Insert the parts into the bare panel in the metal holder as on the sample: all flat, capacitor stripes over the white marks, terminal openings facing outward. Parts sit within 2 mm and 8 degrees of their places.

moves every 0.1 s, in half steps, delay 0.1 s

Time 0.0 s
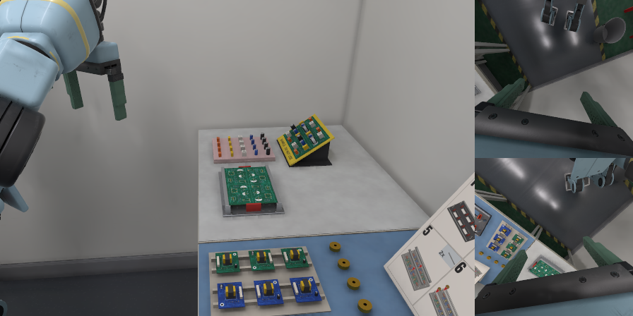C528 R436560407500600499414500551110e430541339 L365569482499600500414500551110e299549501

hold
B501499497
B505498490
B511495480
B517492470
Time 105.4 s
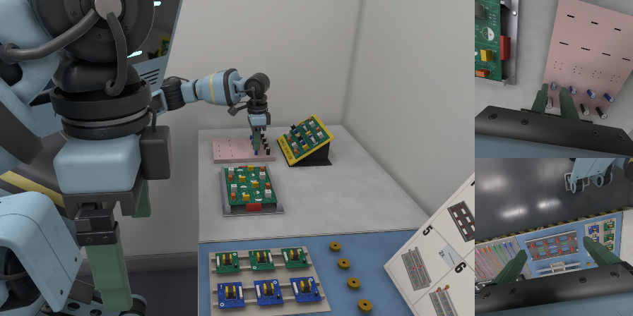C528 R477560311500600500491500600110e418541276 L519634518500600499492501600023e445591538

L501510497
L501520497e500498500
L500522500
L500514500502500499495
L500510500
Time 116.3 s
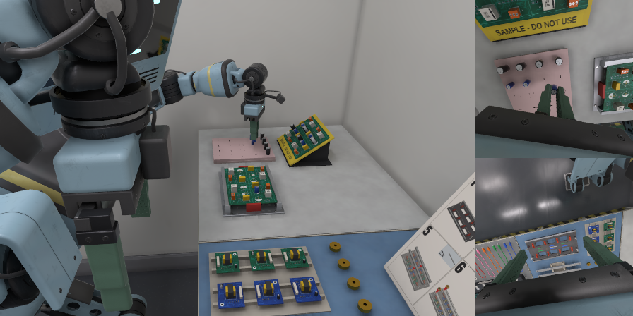C528 R477560311500600500491500600110e418541276 L517626521500600500463500407011e443585538

L496500453500586500500e509502497
L496500453500586500500e511500494
L496500453500586500500e511500494
L496500453500586500500e513500494
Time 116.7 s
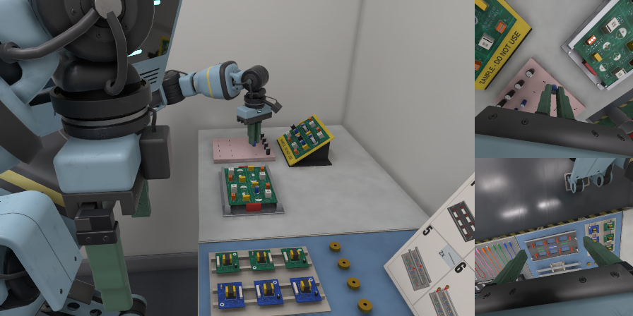C528 R477559311500600500491500600110e418541276 L517626511500600500415500448011e445585537

L496500453502586499500e514498491
L496500453502586499500e514498491
L494500453500586500500e516498490
L496500453500586500500
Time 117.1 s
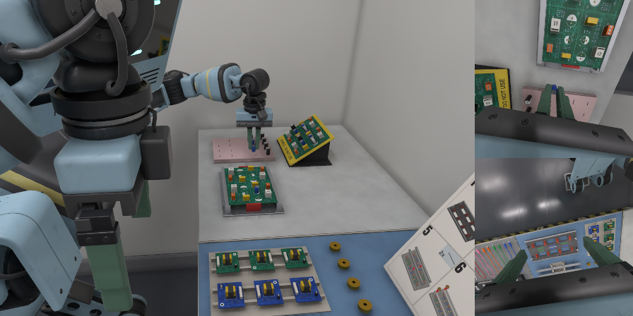C528 R477560311500600500491500600110e418541276 L516626500500600500400500509011e448585536

L496500453500586500500
L496502453500584500500
L496506453500584500500
L497512454500584500500e519502487
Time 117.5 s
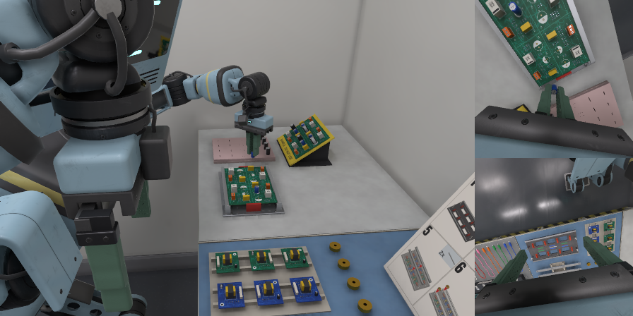C528 R477560311500600500491500600110e418541276 L515626492500600500421500561011e452585533

L498516456500582500500e517502488
L498520463502568499500e517506488
L497522472502550499500e512508492
L498518482500532500500e507508495
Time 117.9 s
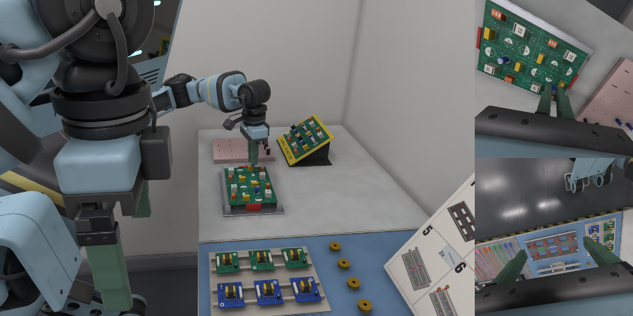C528 R477560311500600500491500600110e418541276 L514629481500600500475500597011e456586531

L499510492500518500500e505502496
L501504496500508500500
L499502498
hold
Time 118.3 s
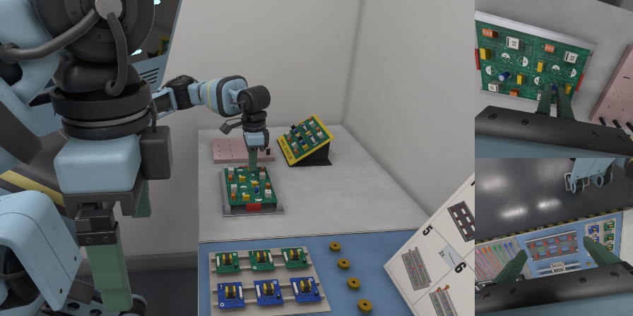C528 R477560311500600500491500600110e418541276 L514632478500600500491500600011e457587530

L501500502500500500500
hold
L500500500
L499504498
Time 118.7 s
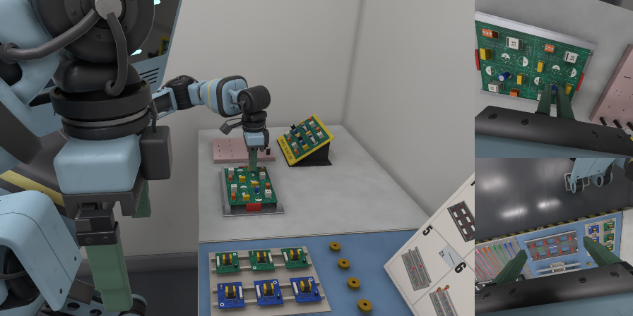C528 R477560311500600500491500600110e418541276 L514632478500600500492500600011e457587530

L499508498
L499510498
L500508500
L501504502
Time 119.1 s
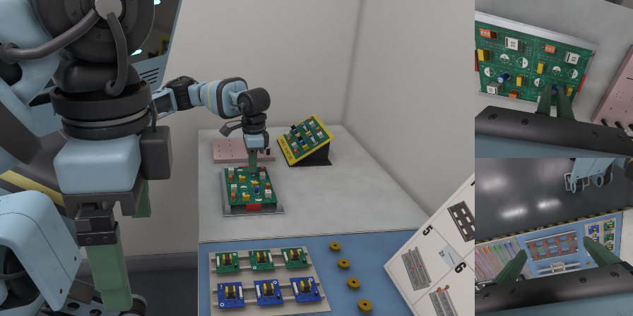C528 R477560311500600500491500600110e418541276 L514634478500600500492500600011e457588530

L502504506
hold
L499502504
L498502501
